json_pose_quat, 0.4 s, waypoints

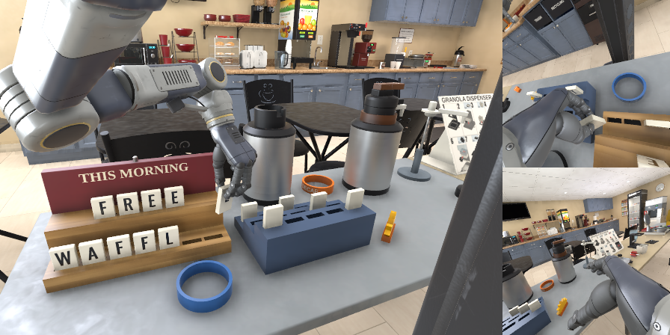R 299 -304 1049, 52 62 -58, 85 -45 28, 96, tips 15 -12 123, 21 106 124, 4 106 125, -13 107 122, -28 104 102. L 400 239 887, 3 18 -98, 45 87 17, 8, tips 15 -34 124, 24 -56 126, 6 -58 125, -10 -43 56, -22 -41 51. Base. Camera -141 107 1173, 91 14 -39, 16 -99 2
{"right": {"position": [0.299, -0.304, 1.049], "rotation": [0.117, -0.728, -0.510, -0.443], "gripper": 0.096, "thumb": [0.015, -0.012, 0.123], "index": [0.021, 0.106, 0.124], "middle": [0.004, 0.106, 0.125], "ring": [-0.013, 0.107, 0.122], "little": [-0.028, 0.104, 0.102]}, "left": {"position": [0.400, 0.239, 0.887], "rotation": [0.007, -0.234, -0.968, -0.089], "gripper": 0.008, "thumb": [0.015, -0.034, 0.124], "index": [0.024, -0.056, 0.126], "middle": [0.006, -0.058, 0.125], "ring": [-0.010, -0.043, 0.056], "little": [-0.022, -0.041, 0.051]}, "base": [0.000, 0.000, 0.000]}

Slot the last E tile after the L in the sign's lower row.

{"right": {"position": [0.298, -0.304, 1.049]}, "left": {"position": [0.357, 0.287, 0.863], "rotation": [0.000, -0.459, -0.884, -0.090], "gripper": 0.000, "thumb": [0.016, -0.045, 0.121], "index": [0.022, -0.049, 0.123], "middle": [0.005, -0.053, 0.122], "little": [-0.021, -0.041, 0.051]}}
